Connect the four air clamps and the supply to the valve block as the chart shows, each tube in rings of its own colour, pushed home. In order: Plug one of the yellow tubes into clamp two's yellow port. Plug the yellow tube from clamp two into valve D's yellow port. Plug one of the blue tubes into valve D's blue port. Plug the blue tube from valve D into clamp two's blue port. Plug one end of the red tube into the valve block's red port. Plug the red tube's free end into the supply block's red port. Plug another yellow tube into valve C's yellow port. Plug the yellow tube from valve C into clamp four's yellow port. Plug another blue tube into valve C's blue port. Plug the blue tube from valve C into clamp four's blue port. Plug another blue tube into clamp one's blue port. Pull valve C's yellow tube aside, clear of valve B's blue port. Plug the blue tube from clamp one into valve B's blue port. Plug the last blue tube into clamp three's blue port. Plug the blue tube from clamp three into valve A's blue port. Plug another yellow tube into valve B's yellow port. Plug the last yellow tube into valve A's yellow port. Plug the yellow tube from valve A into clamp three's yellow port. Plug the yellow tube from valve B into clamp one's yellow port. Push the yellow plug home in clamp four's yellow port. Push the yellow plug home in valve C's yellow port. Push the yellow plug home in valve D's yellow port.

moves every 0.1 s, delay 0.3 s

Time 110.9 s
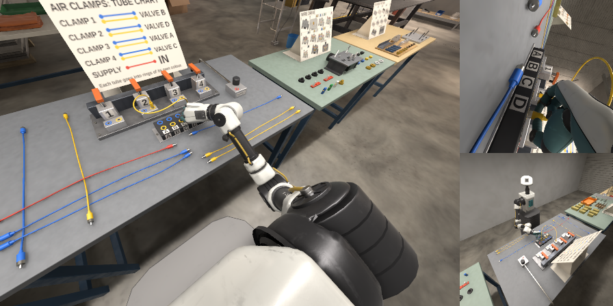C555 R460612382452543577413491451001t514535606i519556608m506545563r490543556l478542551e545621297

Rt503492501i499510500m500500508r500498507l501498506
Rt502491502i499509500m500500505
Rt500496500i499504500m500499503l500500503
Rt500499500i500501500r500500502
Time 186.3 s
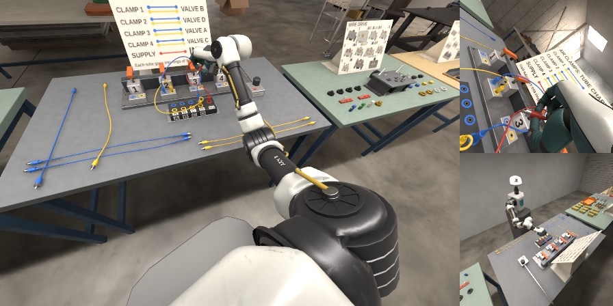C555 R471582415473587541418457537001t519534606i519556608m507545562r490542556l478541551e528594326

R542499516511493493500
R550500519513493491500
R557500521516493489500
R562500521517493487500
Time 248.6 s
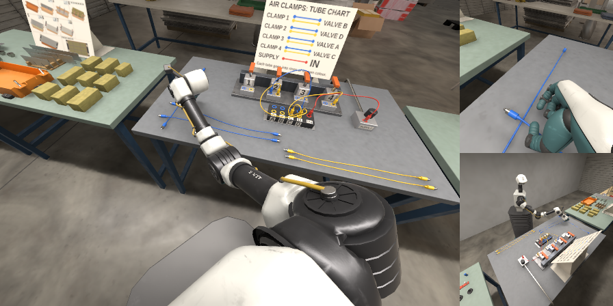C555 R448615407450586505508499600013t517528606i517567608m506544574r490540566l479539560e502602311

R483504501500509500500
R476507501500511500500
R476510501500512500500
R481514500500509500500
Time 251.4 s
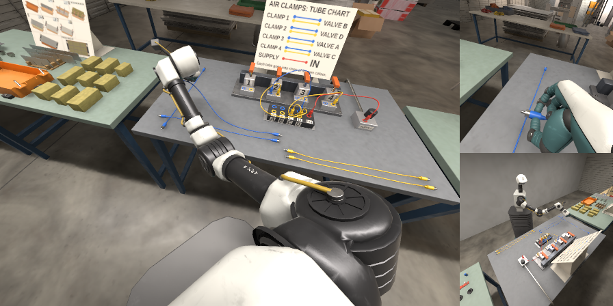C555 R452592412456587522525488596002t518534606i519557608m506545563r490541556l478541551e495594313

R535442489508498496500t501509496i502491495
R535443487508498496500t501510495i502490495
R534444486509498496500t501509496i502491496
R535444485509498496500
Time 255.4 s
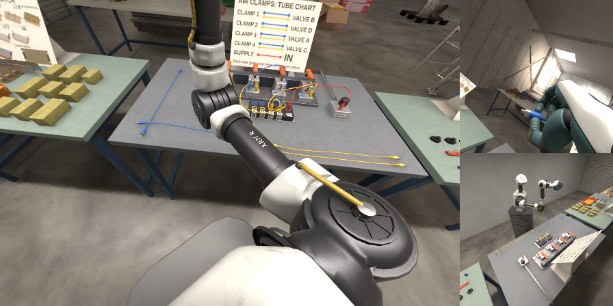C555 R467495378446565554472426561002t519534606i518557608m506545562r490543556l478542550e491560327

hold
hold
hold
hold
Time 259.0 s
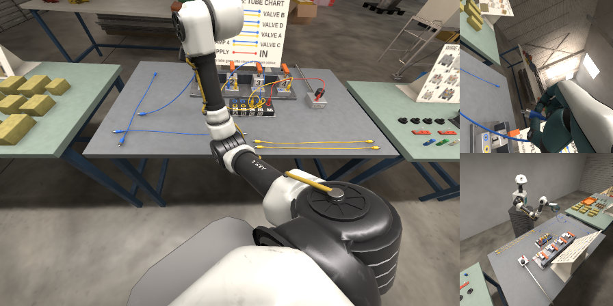C555 R473553392497576564423457547001t518535606i519556608m506545562r490543556l478542550e504594319

R548539518505510483500m500500501
R547539519506509483500m500499501
R546540520506508482500
R545541520505508482500
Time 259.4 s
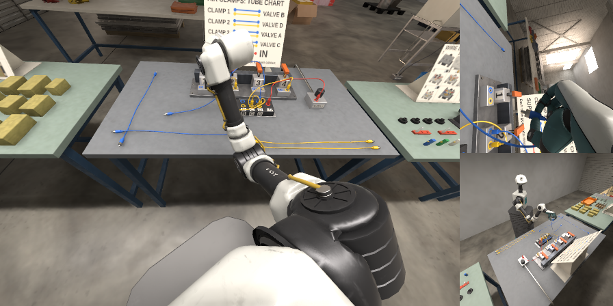C555 R495569401523569568422471555002t518534606i519556608m506546561r490544555l478542550e522605317

R543539518505507483500
R539534515504505485500t501511494i500490494r500500501
R535530511504504486500i500489493
R528527507503503488500t501509495i500491495
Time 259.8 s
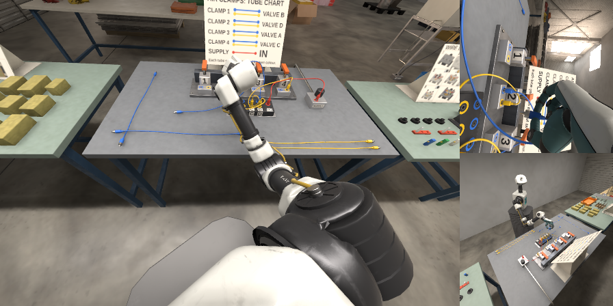C555 R515586410547555569424486563002t518534606i520556608m506545562r490544555l478542550e540611312

R521526504502502491500i502492495
R512521502501501494500
R506516500
R501508499t501510495i501490495
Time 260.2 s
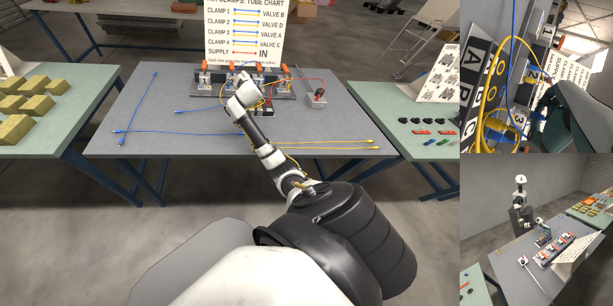C555 R529599415560542568425498567002t517534606i518556608m506545562r490544556l478542550e553613307

R500503499t502512494i502488494
Rt503514493i503486493
Rt503516491i503485490
Rt503518490i503483489
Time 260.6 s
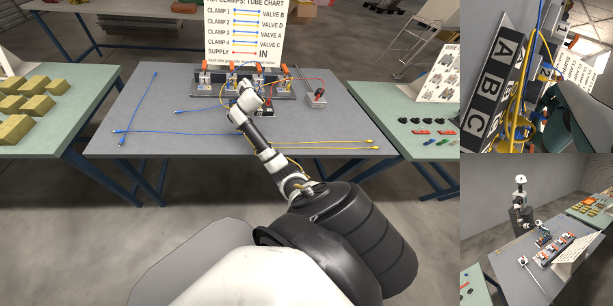C555 R531605416562539568426500567002t516534606i518557608m506545562r490544556l478542550e555614304

Rt503520489i504482488
R500499498501499501500t504521488i504481487
R500499498501497504500
R501500498500496506500i504481487
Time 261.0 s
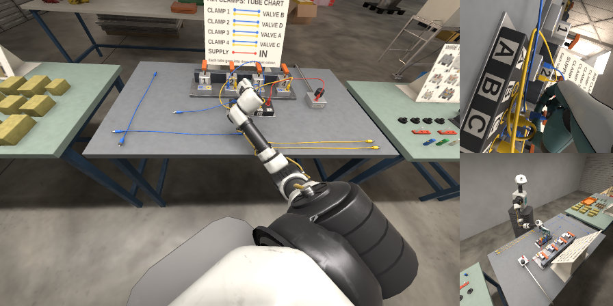C555 R531605416562539568426500567001t516534606i520556608m506545562r490544556l478542550e555614304

R501500497500495507500
R501501497500495506500
R501502497500495505500
R500503498500497504500
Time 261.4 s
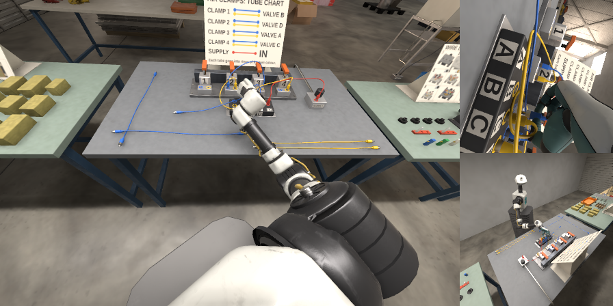C555 R531606416556543571423496564001t516535606i519556608m506545562r490544556l478542550e560613304

R500505499
R500507499
R500508499501500500500
R500509499
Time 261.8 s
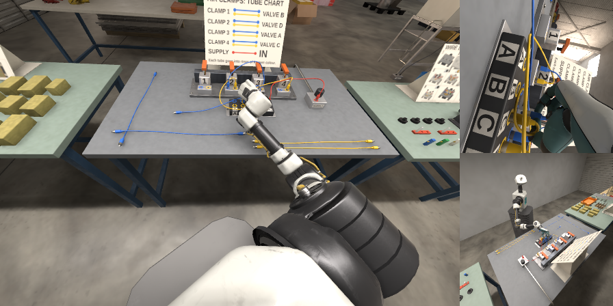C555 R531607415549546574420491559001t516535606i519556608m506545562r490544556l478542550e567611303

R500510499
R500512499
R500513499
R501513499
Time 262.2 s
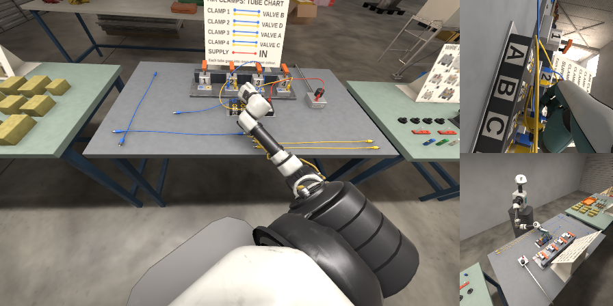C555 R531610415549546574420490559001t515535606i519556608m506545562r490544556l478542550e567612302

hold
hold
R502503499
R503500498
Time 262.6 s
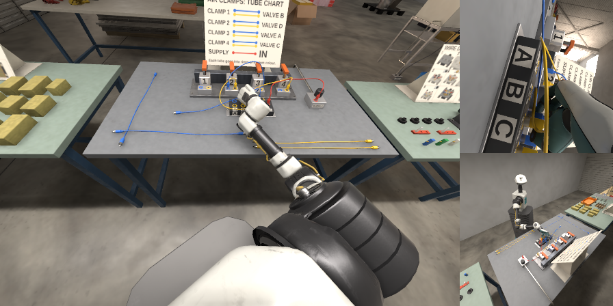C555 R531612416548546575419490558001t513535606i518557608m506545562r490544556l478542550e566613301

hold
R502502498
R501504498
R501506498
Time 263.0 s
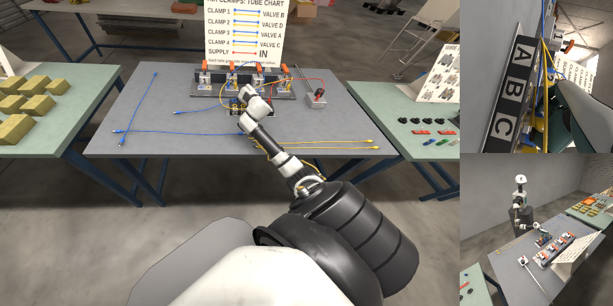C555 R532612415548546574420490559001t515535606i519557608m506545562r490544556l478542550e568612301

R501508498
R502510499
R502510499
hold
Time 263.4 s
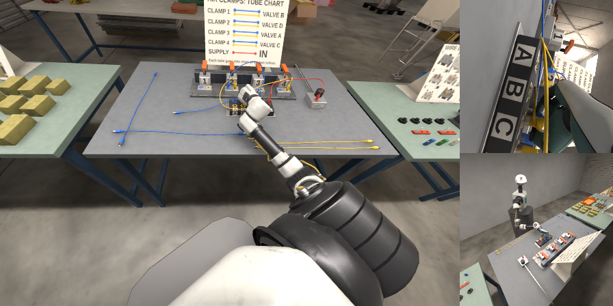C555 R532612415548546575420489558000t515535606i518557608m506545562r490544556l478542550e568612301

hold
R502505499
R502500499
R502498499
R501497498
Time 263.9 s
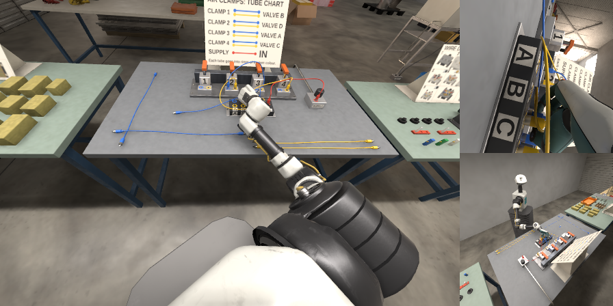C555 R532612416548545575419489558000t514535606i518557608m506545562r490544556l478542550e568612301

R501497498500500499500
hold
R501498498
hold
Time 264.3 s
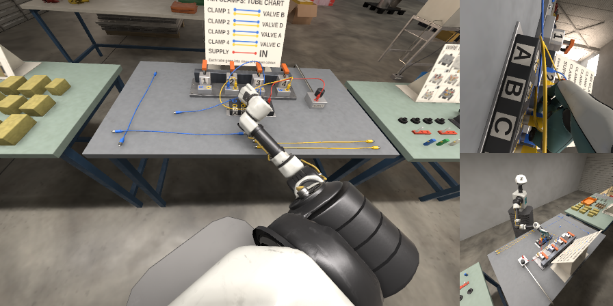C555 R532612415548546574420490559001t515535606i519557608m506545562r490544556l478542550e568612300

hold
Rt503514492i503487491m500499503r500499501l500499501
Rt502502498i500499497m500499506r500498505l501498505
Rt501493500i499509499m500499510r500498506l501497506
Rt501492500i499510499l501499507
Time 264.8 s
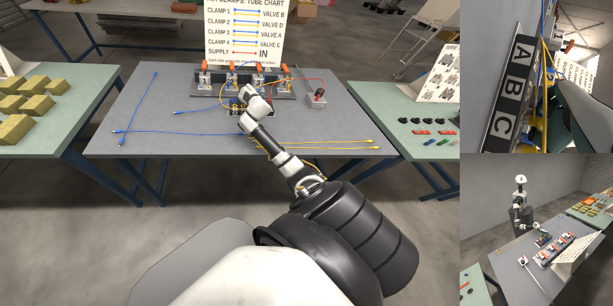C555 R532612415548546574419490558001t516535606i519557608m506545563r490544556l478542550e568612300

Rt501491501i499509500m500500505
Rt501493501i500504500m500500502r500500502
Ri500500501r500500502l500500502
R500498498t501495501m500500501r500500502l500500501
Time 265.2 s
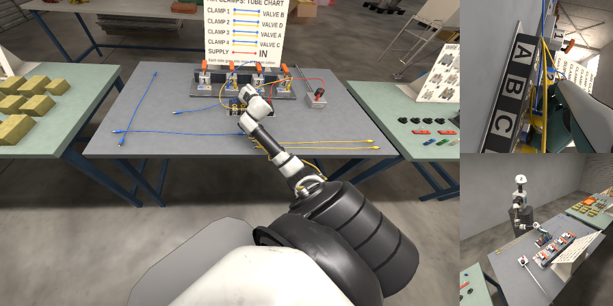C555 R532612415549546574420490559010t517530606i518565607m506543572r490541562l479539557e568612301

R499493495i500499500r500500502
R496486491
R493477487r500499501
R491472486r500499501
